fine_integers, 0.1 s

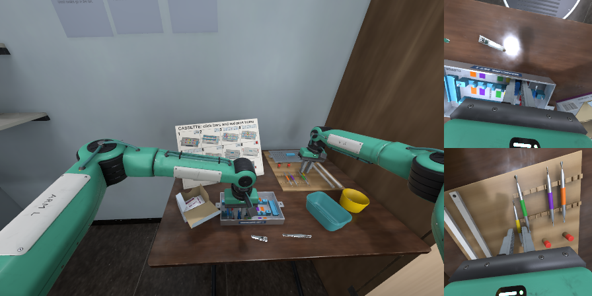R 742 -463 803, 1 10 -99, 10 99 10, 18. L 495 -83 796, 0 0 -100, 1 100 0, 14. Base. Camera 147 -6 1297, 86 -3 -51, -4 -100 0
74211,-46340,80263,1529,31326,1590,1786,49494,-8326,79641,-206,-31385,16,1397,0,0,0

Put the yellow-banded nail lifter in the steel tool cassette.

74237,-46248,79444,1530,31296,1565,1427,49465,-8328,79661,-225,-31403,44,1397,1,-2,-3
